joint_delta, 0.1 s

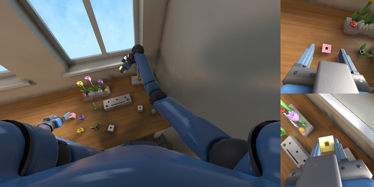R joints -22 52 65 27 -92 -44, 679 140 977, 17 56 -81, 96 -28 0, 37. L joints 72 -6 134 38 -95 -41, 321 520 893, 71 21 -67, 28 -96 0, 72. Torso joints 579. Base. Head 0 56. Camera 101 0 1492, 56 0 -83, 0 -100 0

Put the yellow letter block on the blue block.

R547572440551432406487 L500500500500500500500 B500500500
